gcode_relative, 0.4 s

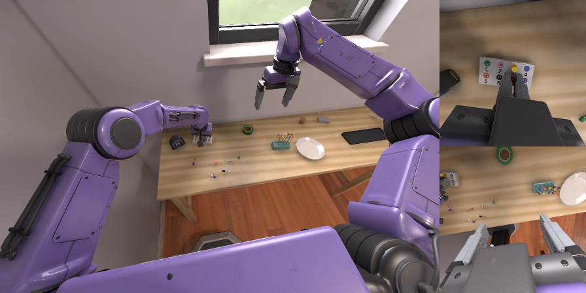R 522 -268 1095, 0 0 -100, 0 -100 0, 94. L 617 -13 840, 25 -7 -97, -29 -96 0, 8. Camera 122 -12 1428, 58 -10 -81, -17 -99 0

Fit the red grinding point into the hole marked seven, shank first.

T2 G91 G1 X0.1 Y0.0 Z0.0 A0.1 B0.4 C0.0 S23.3
